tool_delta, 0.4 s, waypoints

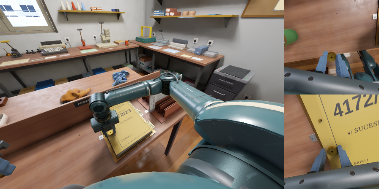R -164 461 272, 1 100 0, 87 -1 50, 32. L -368 313 75, -1 100 0, 97 1 22, 22. Base. Head -35 38. Camera 511, 0 62 79, 100 0 0

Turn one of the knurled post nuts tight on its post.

R500501501500500397500 L500501500500500500478 B500500500
